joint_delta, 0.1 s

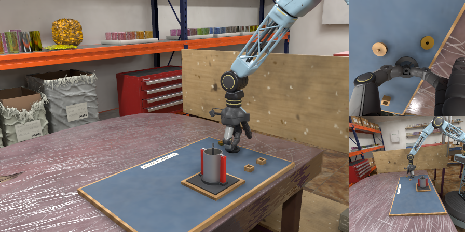R joints 8 51 4 91 -5 38 78, 786 -72 33, -1 0 -100, 17 -99 0, 15, tips 0 -21 158, 30 121 160, 0 18 160, -30 124 157. Torso joints 508. Base. Camera 200 962 523, 63 -72 -29, -76 -65 -3

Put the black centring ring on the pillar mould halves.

R500501500500500499500485t500502500i500503497m500496499r500500500 B500500500
